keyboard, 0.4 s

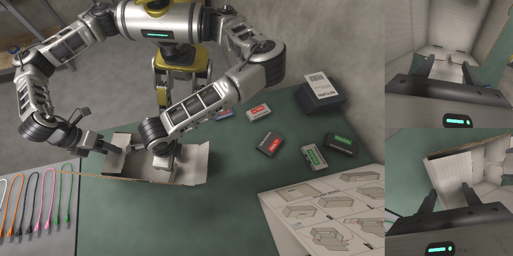R -325 547 166, 41 91 -5, 90 -42 -11, 62. L -111 552 138, 0 100 -1, 12 1 99, 67. Base. Camera 641, -7 91 40, 100 8 0

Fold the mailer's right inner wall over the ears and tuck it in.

R> d3 f17 s2 j16 x3 L> f1 x5
